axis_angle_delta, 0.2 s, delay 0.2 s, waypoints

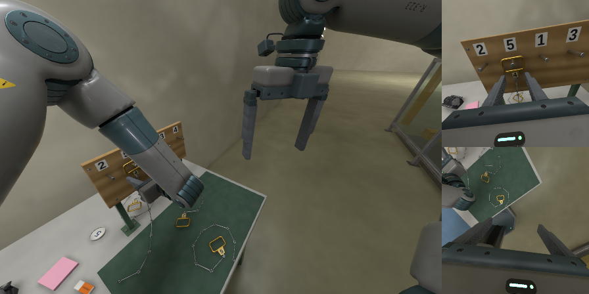R 386 -218 1266, 0 0 -100, 0 -100 0, 128. L 602 161 1079, 71 65 -27, 68 -73 0, 54. Base. Camera 141 -25 1449, 82 -22 -53, -26 -97 0

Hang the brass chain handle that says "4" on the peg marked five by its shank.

right position: 0.0 0.0 0.0; rotation: -0.71 -0.70 -0.02 0.1
left position: -0.9 -0.8 0.4; rotation: -0.73 0.33 0.60 0.5; gripper: 5.6
base: 0.0 0.0 -0.1
